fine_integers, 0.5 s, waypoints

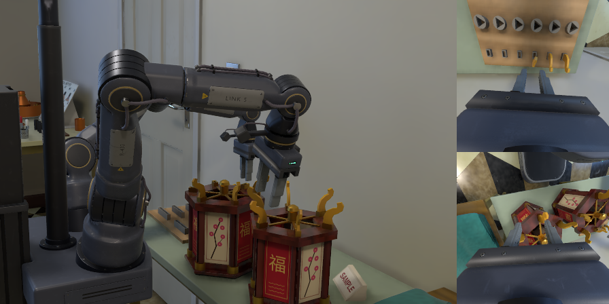R 321 -408 293, 0 29 -96, 1 96 29, 48. L 653 241 133, 0 0 -100, 4 100 0, 26. Base. Camera -312 -1381 642, 47 85 -22, 88 -48 2
32124,-40771,29263,157,31051,4653,4796,65310,24079,13339,686,31404,49,2552,0,0,0

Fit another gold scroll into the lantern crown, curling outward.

32109,-40786,29252,157,31054,4665,4796,65598,24664,10448,654,31349,110,2552,-5,-9,-3
